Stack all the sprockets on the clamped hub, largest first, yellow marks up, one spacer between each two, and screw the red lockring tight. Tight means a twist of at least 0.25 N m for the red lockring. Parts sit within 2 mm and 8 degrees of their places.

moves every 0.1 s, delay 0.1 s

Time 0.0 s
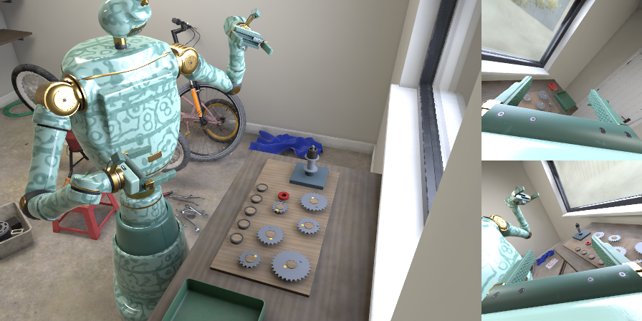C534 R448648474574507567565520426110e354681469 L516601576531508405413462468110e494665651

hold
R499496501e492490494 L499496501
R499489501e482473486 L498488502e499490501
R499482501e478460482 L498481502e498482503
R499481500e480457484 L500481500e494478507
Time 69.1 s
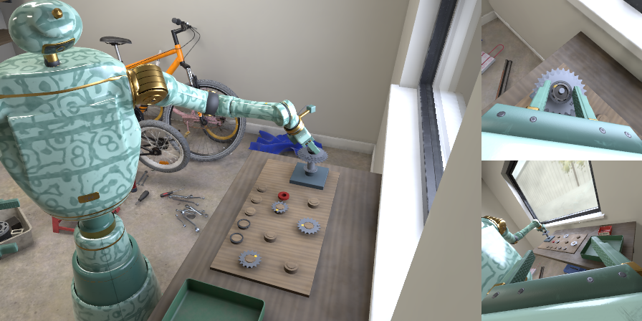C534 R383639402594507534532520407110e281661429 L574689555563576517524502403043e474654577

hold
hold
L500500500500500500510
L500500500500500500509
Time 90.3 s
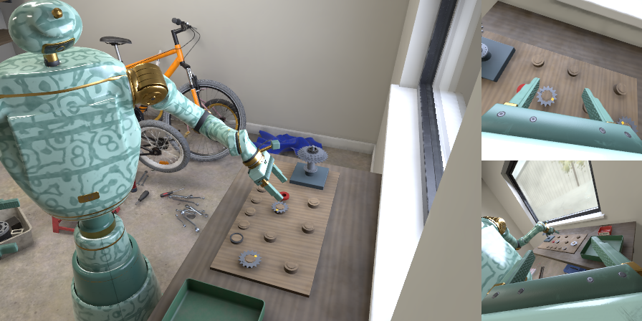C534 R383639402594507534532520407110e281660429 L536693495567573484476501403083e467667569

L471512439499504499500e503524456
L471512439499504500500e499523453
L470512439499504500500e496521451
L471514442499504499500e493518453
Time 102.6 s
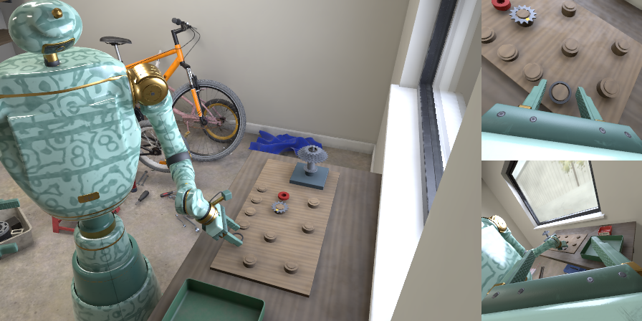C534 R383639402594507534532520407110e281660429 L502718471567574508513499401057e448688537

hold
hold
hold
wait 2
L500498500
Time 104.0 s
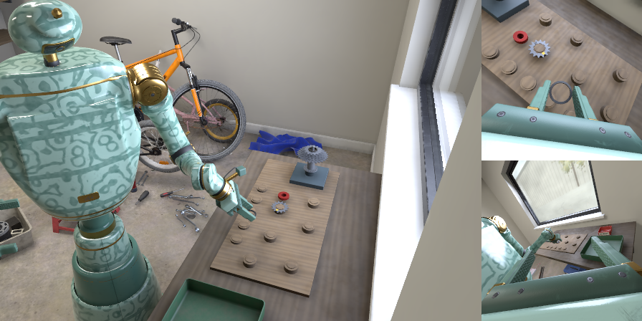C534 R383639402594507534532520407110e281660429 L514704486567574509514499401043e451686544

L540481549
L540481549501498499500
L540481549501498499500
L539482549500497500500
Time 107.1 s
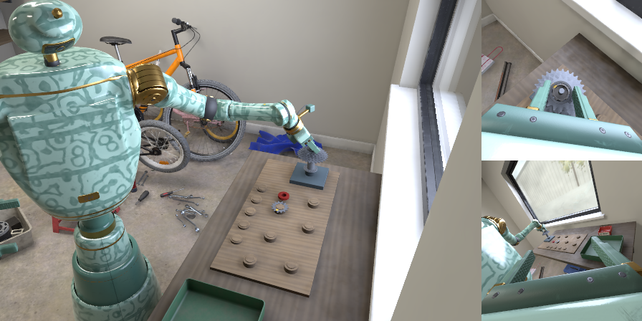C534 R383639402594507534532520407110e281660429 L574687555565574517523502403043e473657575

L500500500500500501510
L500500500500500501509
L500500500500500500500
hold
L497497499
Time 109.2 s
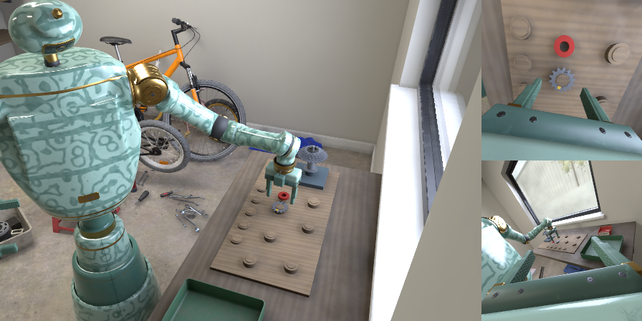C534 R383639402594507534532520407110e281661429 L538710506500600501590500457076e483666553

hold
hold
hold
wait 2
L500503500
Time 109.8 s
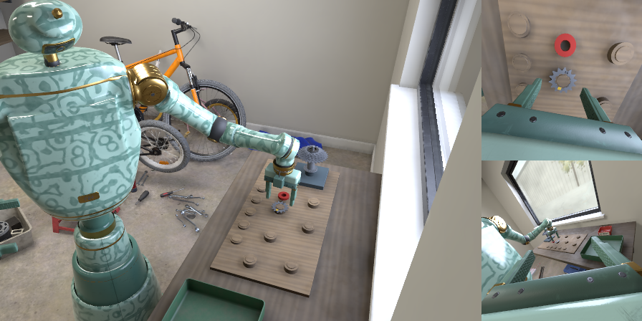C534 R383639402594507534532520407110e281660429 L538711506500600500590500457076e482667553

L501507500500499500500
L501513500499498499500
L501516500499498498500
L500515500
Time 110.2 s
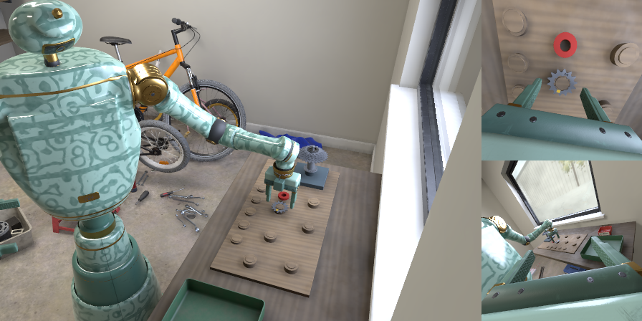C534 R383639402594507534532520407110e281660429 L538715506501600499591499459076e481668552

L499510500
hold
L500501501500500500473
hold
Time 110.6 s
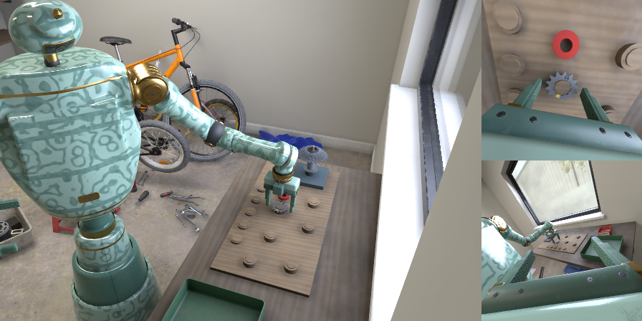C534 R383639402594507534532520407110e281660429 L538719506502600499591498459059e479670551

hold
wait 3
L500498500
L500492500
L500485500500497500500e503497501
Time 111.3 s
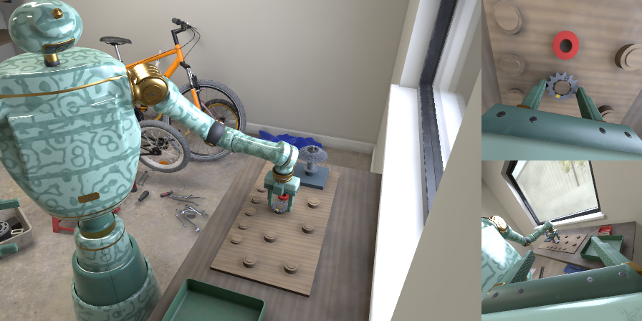C534 R383639402594507534532520407110e281661429 L538717506502600499591498459059e480669551

L502478502500488500500e505494503
L504474505501478500500e508490505
L507477511501471500500e509488507
L510482515501466500500e508489507
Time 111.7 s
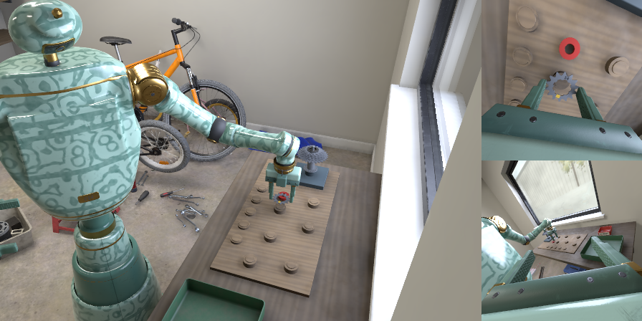C534 R383639402594507534532520407110e281660429 L539709508502600500598498481059e482667552

L511485517501464500500e507489507
L512486518501464500500e507489507
L512487518501464500500
L512488518501465499500
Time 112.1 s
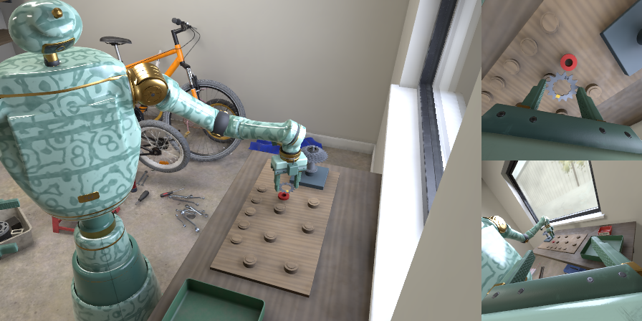C534 R383639402594507534532520407110e281660429 L545702516501600501592499539059e486661556

L512487518501465499500
L512487519500464500500e506489506
L512487518500464500500e506490504
L512488518501464499500e506488505
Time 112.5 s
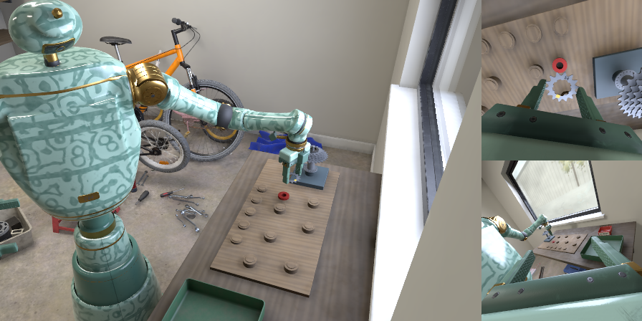C534 R383639402594507534532520407110e281661429 L550697523500600500560500580059e488656559

L512487518501465499500e506486506
L512487518501465499500e506487505
L512487518501464500500e507487504
L512487518501464500500e507487503
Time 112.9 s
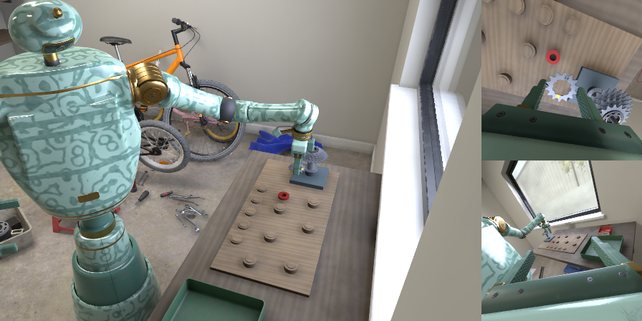C534 R383639402594507534532520407110e281660429 L555692531500600501512499599059e491651561

L512487519501465499500
L512488519501465499500
L512488518501464499500
L512488518501464499500
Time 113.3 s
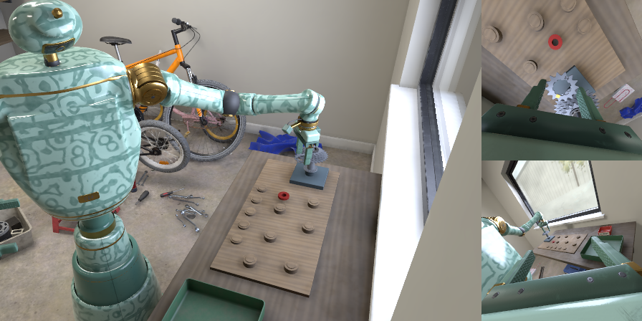C534 R383639402594507534532520407110e281660429 L560687538500600501466499594059e493646562

L512489519501465499500
L512490519501465499500
L513490519500464499500
L513492519500465499500
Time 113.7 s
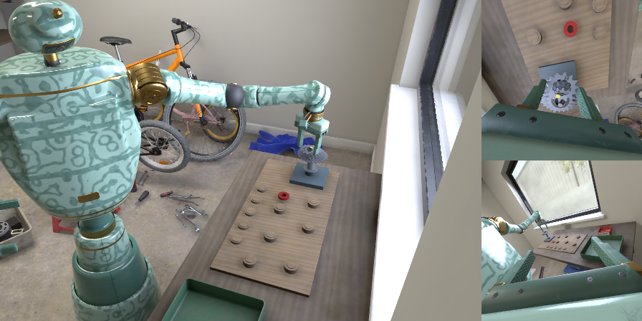C534 R383639402594507534532520407110e281660429 L566683545500600500423499564059e496640563

L512496519501468499500
L511501518501472499500
L508507513501481499500
L505511508501489500500
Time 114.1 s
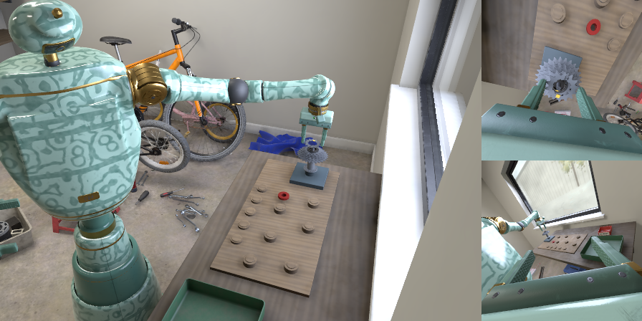C534 R383639402594507534532520407110e281660429 L571682553500600500403500524059e499634561

L503510503
L501508501
L499506500500500499500
L499503500
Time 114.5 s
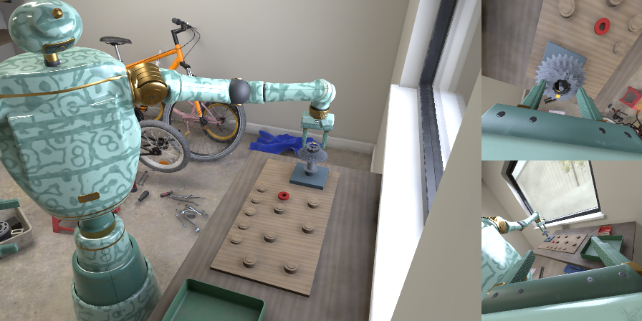C534 R383639402594507534532520407110e281660429 L572686554500600500402500518059e500634559

hold
L500500500
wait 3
L500500500499499500500
L500502501
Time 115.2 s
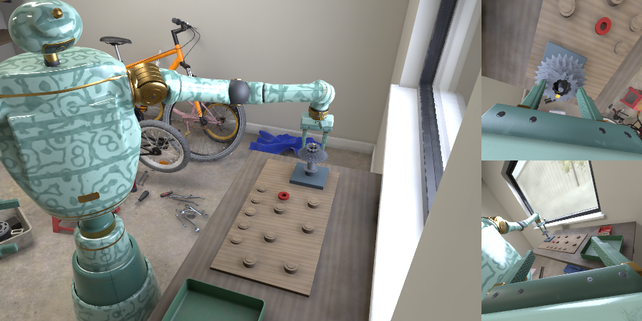C534 R383639402594507534532520407110e281660429 L572687554500600500402500518059e499635560

L501503502499499499500
L501503502
L501503501
L500503500500500499500
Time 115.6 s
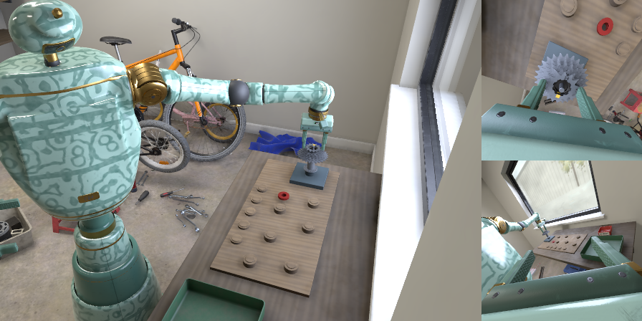C534 R383639402594507534532520407110e281660429 L572688555501600499401501517059e499635560

L500503500
L500503502
hold
L499502499
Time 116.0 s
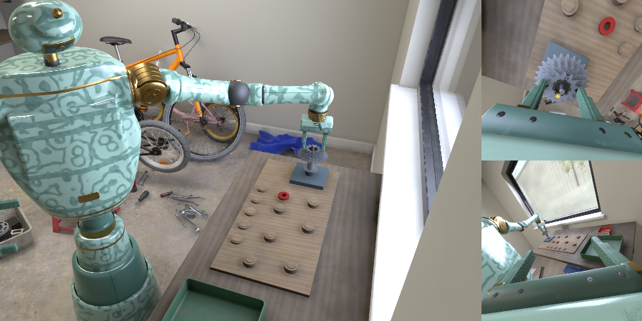C534 R383639402594507534532520407110e281660429 L573689555502600499401502517059e499636560

hold
L499502501
L499502502
L498502500
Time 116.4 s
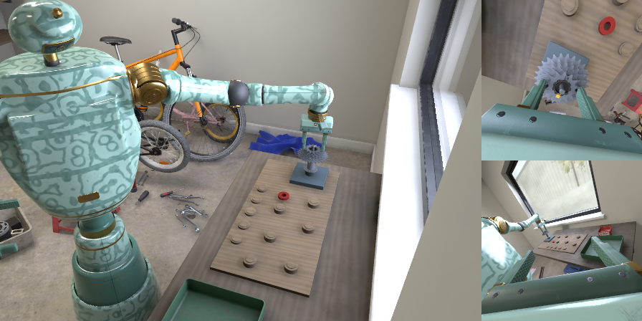C534 R383639402594507534532520407110e281660429 L573689555502600499401502517059e499636560

hold
L499502501
hold
L500501501
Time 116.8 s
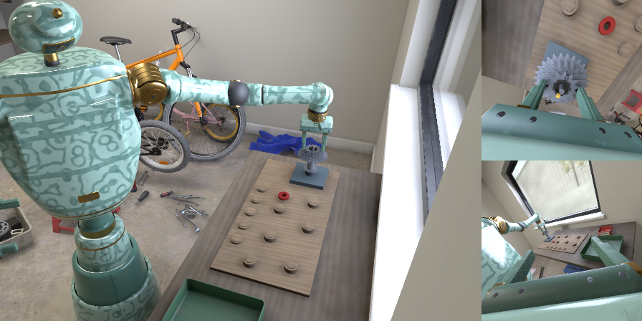C534 R383639402594507534532520407110e281660429 L572689555502600499402502517059e499636560

hold
hold
hold
L499499500
L499497500
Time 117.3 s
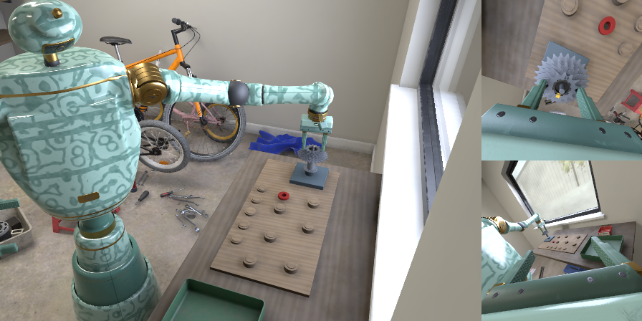C534 R383639402594507534532520407110e281660429 L573689555502600499401502517059e499636560

L500497500
hold
L500499500
hold
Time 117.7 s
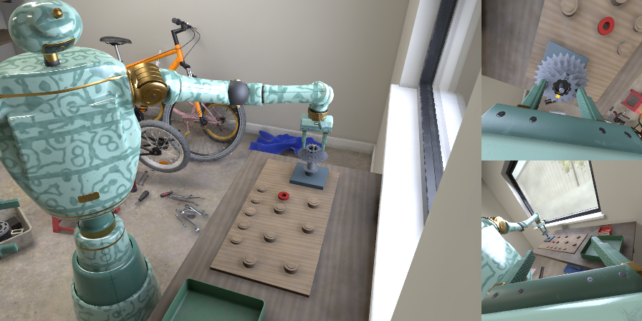C534 R383639402594507534532520407110e281660429 L573689555502600499401502517059e499636560

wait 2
L499501500499500500500
L499502500499500499500
L500502500
L502501500
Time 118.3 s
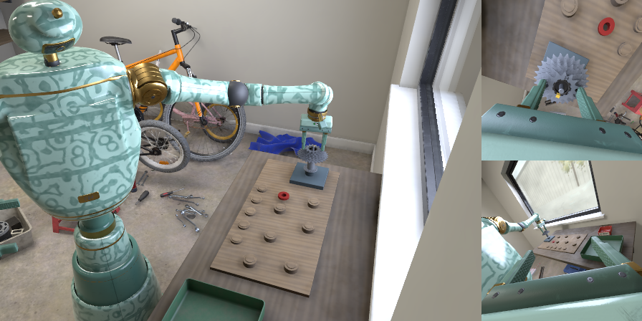C534 R383639402594507534532520407110e281660429 L572689555503600498401503517059e498636561

L500501500
L498501500
L499500500
L502500500
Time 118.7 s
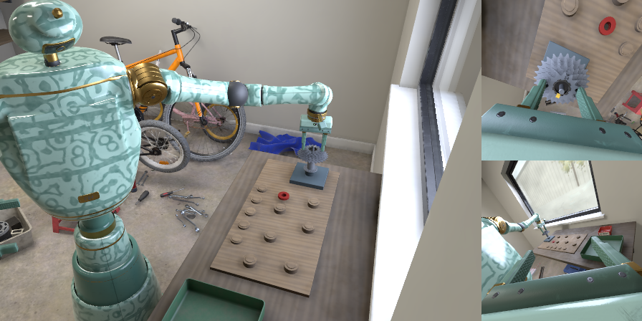C534 R384639402594507534532520407110e281660429 L572690555503600498402503517059e498637561

L501500500
L498500501
L499500501
L501500501
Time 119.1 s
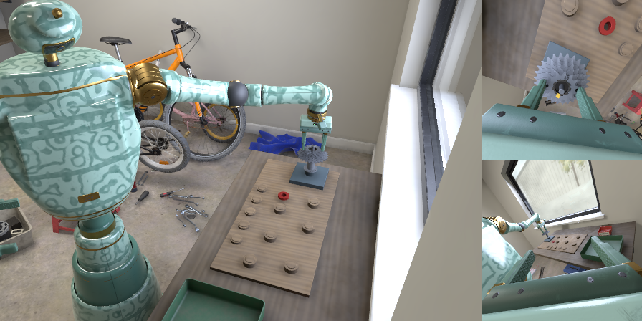C534 R383639402594507534532520407110e281660429 L572690555503600498402503517059e498637561

hold
L499500501
L498500501
L500500501
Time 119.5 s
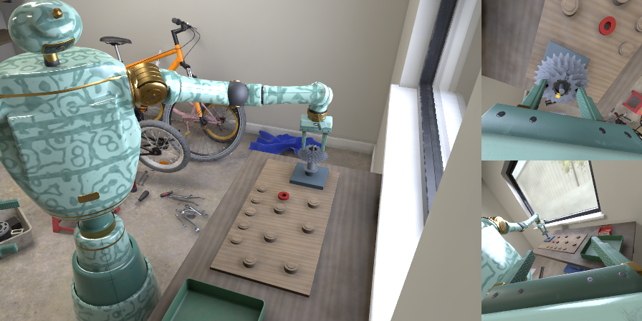C534 R383639402594507534532520407110e281660429 L572690555503600498402503517059e498636561

L501500500
L500499500
hold
hold
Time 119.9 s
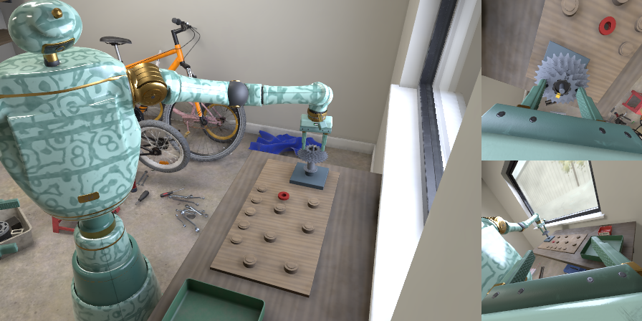C534 R383639402594507534532520407110e281660429 L573690555503600498402503517059e499636560

hold
L500500500500500500510
hold
L500498500
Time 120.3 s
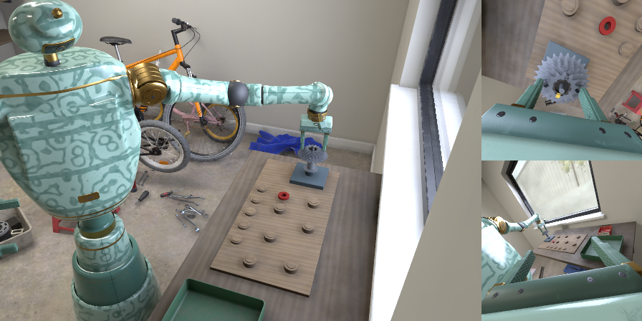C534 R383639402594507534532520407110e281660429 L573690555503600498402503517069e498636561

L499493500
L498487498500500500486
L492482492500501500500
L485482483500503500500
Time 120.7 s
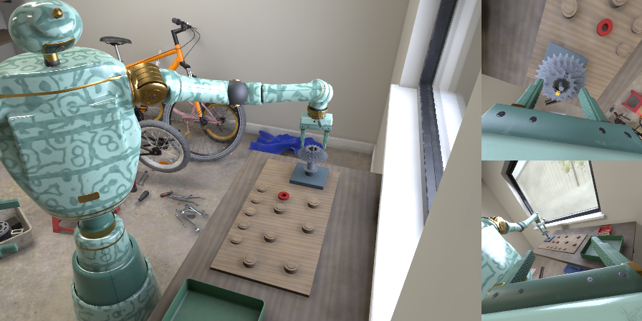C534 R383639402594507534532520407110e281660429 L572686555503600498402503517069e498636561

L475497473500505501500
L467514464501507502500e482525509
L463523459501509502500
L463526458500509502500
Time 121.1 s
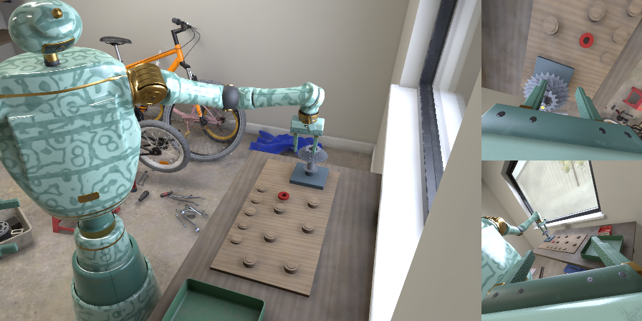C534 R383639402594507534532520407110e281660429 L560687542502600500403502525055e492643566

L464530460499509502500
L468535464500508502500
L475539473500508502500e488523493
L483541482499507501500
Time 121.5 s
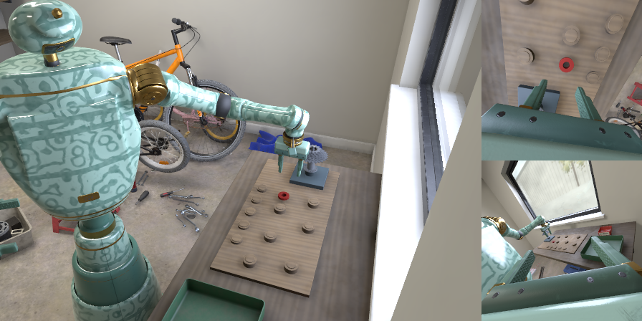C534 R383639402594507534532520407110e281660429 L546700527501600501407501537055e486651568

L491532490499504501500
L496521496
L499510499
L500505500
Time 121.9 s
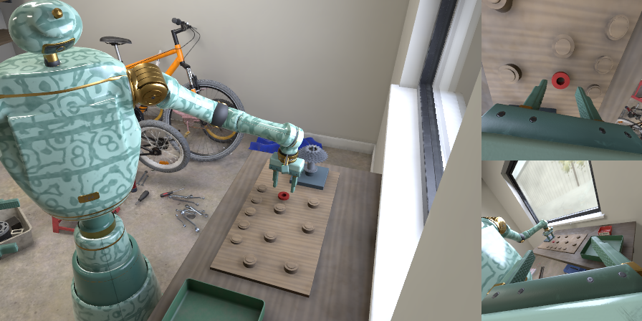C534 R383639402594507534532520407110e281660429 L543712523500600500409499542055e483658564

L500502500
hold
hold
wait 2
L500503501
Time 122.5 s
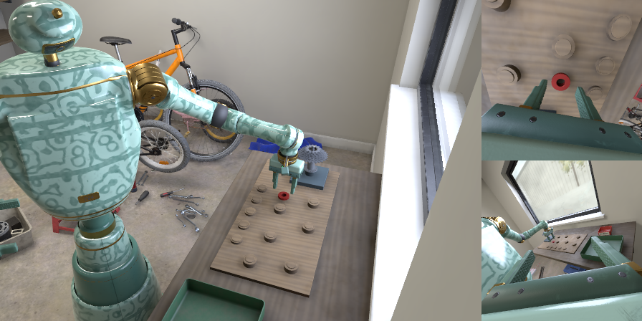C534 R383639402594507534532520407110e281660429 L543713523500600500409500542055e483659564

L500507501
L501512501499501499500
L501516500
L500514500
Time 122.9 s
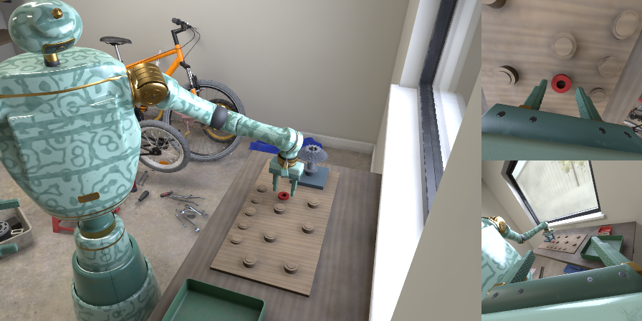C534 R383639402594507534532520407110e281660429 L543717523500600499409501542055e482660563

L500509500
L500504500
L500501500500500500473
hold
